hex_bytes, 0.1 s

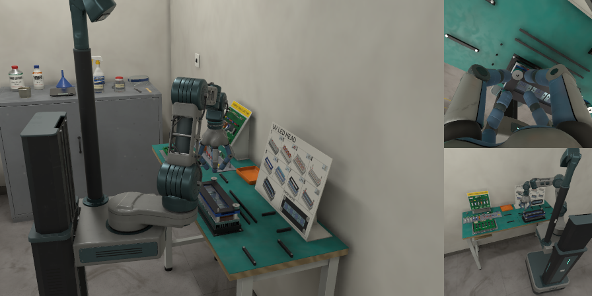R -12 643 1492, 1 100 0, 6 0 -100, 38, tips 0 -29 158, 28 0 157, 0 28 157, -29 0 157. Base. Camera 792, 1 36 93, 100 -3 0

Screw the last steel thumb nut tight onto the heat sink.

800800800800800800C348008008008008008008008008008008008007F580081C
